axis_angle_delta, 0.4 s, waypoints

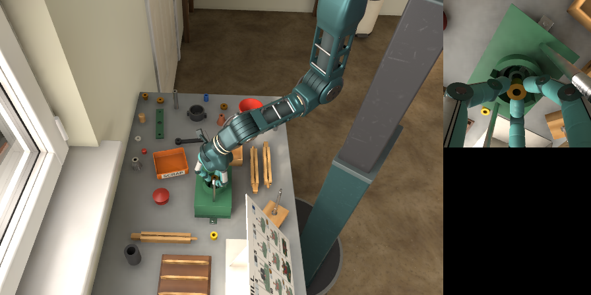R 218 249 112, 3 -1 -100, -77 -64 -2, 19, tips 0 -18 152, 15 9 152, -15 9 152. Base. Camera -158 759 1042, 36 -52 -78, -80 -60 3

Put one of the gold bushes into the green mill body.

position: 0.0 -0.1 -0.6; rotation: 0.84 -0.54 -0.07 0.1; gripper: 0.4; thumb: 0.0 0.6 -0.2; index: -0.7 -0.4 -0.4; middle: 0.7 -0.4 -0.4
base: 0.0 0.0 0.0
